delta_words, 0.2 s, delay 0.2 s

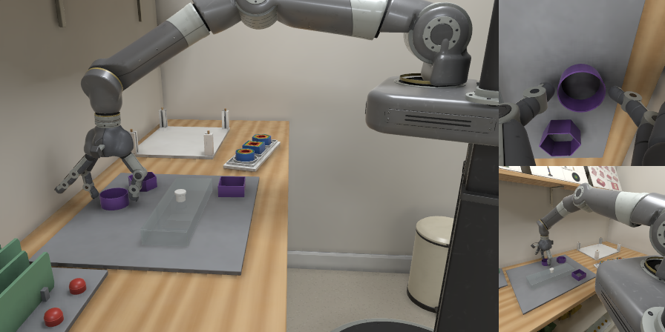R -348 425 975, -5 100 1, -100 -5 8, 79, tips 0 -52 176, 30 123 158, 0 50 178, -30 125 157. Camera 472, 0 35 94, 100 1 0

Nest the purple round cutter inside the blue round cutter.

R down 3 tipaway 0 close 6t500505500i500501499m500495500r500500499
